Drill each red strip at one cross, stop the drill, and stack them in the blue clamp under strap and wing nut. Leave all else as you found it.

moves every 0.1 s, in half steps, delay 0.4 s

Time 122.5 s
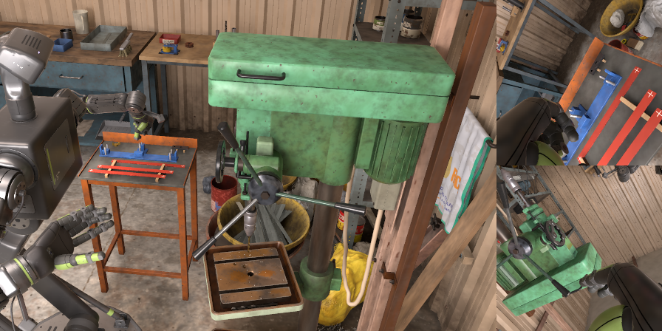C532 R435656423595473516487512598096t515488623i521606624m504606625r487607622l472604602e350717414 L402732657469595499470490405015t517474607i517432608m506456574r490460566l479461560e336697651

hold
hold
hold
hold
hold
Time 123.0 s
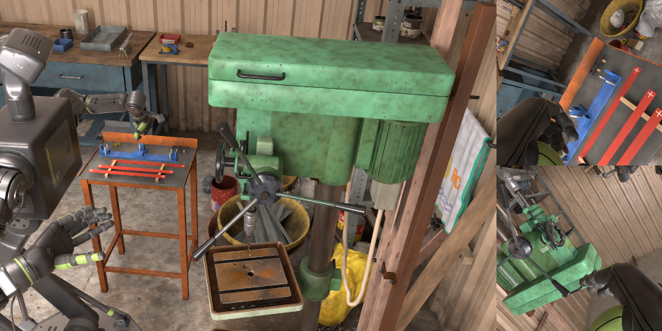C532 R435656423595473516487512598096t515488623i521606624m504606625r487607622l472604602e350717414 L402732657469595499470490405015t517474607i517432608m506456574r490460566l479461560e336697651

hold
hold
R521498509503494501500t500505501i500495501m500494500r500494500l500496502 L503516514501498497500
R543496523508488504500t500512501i500488501m500488500r500488500l500491505 L505536530502494493500
R565492538513484506500t500512501i500486501m500488500r500488500 L507554547502490489500
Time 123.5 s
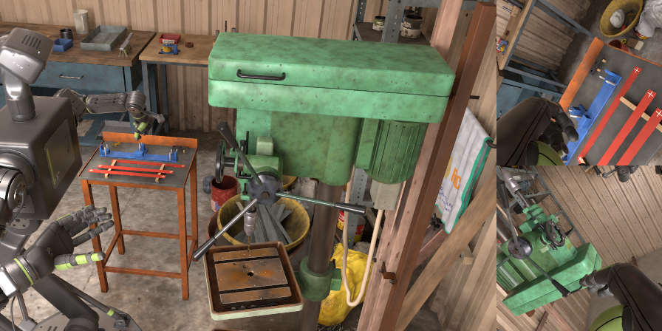C532 R435656423595473516487512598096t515488623i521606624m504606625r487607622l472604602e350717414 L402732657469595499470490405015t517474607i517432608m506456574r490460566l479461560e336697651

R583490550514478508500t500513500i500489500m500488500r500488500l501494503 L507568559503488484500
R591482566510474509500t500508500m500493500r500494500l501493503 L507578566502488482500e479520478
R591474579504474509500t500510500i500496500m500497500r500494500l501493502 L508582567504488482500e487520481
R580468583497478510500t500504500i500496500m500496500r500496500l500497501 L507576566504488483500
R566466580495480508500t500511500i500495500r500496500l500497500e581436483 L507570559503488484500
